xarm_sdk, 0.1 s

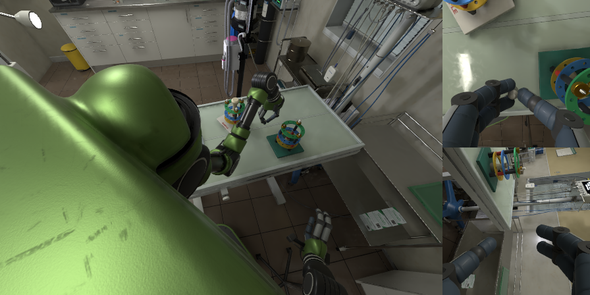R 408 -72 197, 90 40 -17, 16 7 99, 49, tips 0 -34 145, 12 33 146, -12 33 146. L 603 358 210, -1 4 -100, 83 -55 -3, 1, tips 0 9 146, 12 -10 147, -12 -9 147. Base. Head 52 57. Camera 76 56 812, 34 43 -84, 79 -62 0
right.set_servo_cartesian([408.0, -71.8, 197.4, 99.8, -0.2, 114.2])
right.set_gripper_position(332)
right.move_thumb(0.0, -33.6, 145.2)
right.move_index(11.5, 32.8, 146.4)
right.move_middle(-11.5, 32.8, 146.4)
left.set_servo_cartesian([603.3, 357.9, 209.9, -178.3, -1.4, 56.4])
left.set_gripper_position(10)
left.move_thumb(0.0, 9.4, 145.8)
left.move_index(11.5, -9.6, 147.2)
left.move_middle(-11.5, -8.7, 146.7)
base.move(0.0, 0.0, 0.0)
head.move(51.9, 56.6)

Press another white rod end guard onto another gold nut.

right.set_servo_cartesian([408.0, -71.8, 197.4, 99.8, -0.3, 114.2])
right.move_thumb(0.0, -33.8, 145.2)
right.move_index(11.5, 33.1, 146.4)
right.move_middle(-11.5, 33.1, 146.4)
left.set_servo_cartesian([641.0, 299.3, 214.0, -178.7, -1.8, 49.9])
left.set_gripper_position(0)
left.move_thumb(0.0, 5.3, 143.8)
left.move_index(11.5, -5.8, 146.1)
left.move_middle(-11.5, -4.4, 145.6)
base.move(0.2, 0.0, 0.0)
